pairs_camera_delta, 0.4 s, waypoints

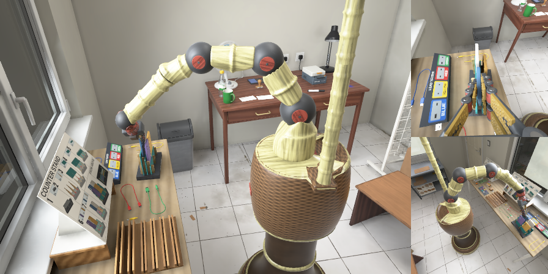R -325 3 1489, 1 26 97, 99 -10 1, 7. Base. Camera 871, -6 -86 -51

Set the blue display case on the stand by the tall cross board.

position x=+1 y=+0 z=+0 rotation rx=-0.1 ry=-0.2 rz=+0.4 grip=+12 | base forward=+0 left=+0 turn_left=+0.0
